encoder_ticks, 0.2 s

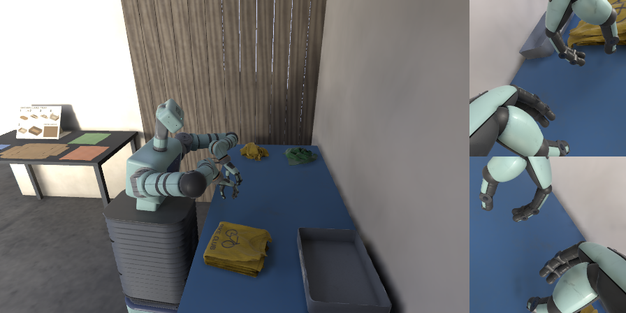R joints 114 57 -88 138 84 -84 117, 415 -43 131, 0 0 -100, 93 37 0, 29, tips 12 18 104, 18 60 106, 4 61 106. L joints 80 56 -53 140 93 -112 110, 417 77 132, 0 0 -100, -92 38 0, 30, tips 13 -18 105, 18 -60 105, 4 -60 105. Torso joints 166. Base. Camera 632 -1115 848, -15 89 -42, 99 16 -2
3349,2698,1042,3616,3008,1092,3382,29,12,18,104,18,60,106,4,61,106,2960,2684,1451,3642,3111,771,3297,30,13,-18,105,18,-60,105,4,-60,105,166,0,0,2048

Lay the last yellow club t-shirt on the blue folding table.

3349,2698,1042,3616,3007,1091,3383,30,12,18,104,18,60,106,4,61,106,2960,2684,1451,3643,3111,771,3297,30,13,-18,105,18,-61,105,3,-60,105,166,0,62,2058
